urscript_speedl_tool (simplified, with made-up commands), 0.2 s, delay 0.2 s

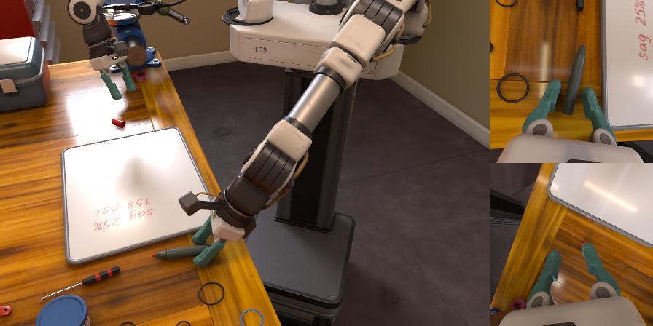R -297 463 889, 30 94 -17, -48 0 -88, 33. L -75 540 459, -56 82 -9, -16 1 99, 32. Camera 556, 0 61 79, 100 0 0

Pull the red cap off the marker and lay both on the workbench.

right: speedl(in_tool([0.000, 0.000, 0.000, 0.00, 0.00, 0.00]), a=5)
right: rq_move(139)
left: speedl(in_tool([0.058, 0.028, -0.139, 0.00, 0.00, 0.00]), a=5)
left: rq_move(140)
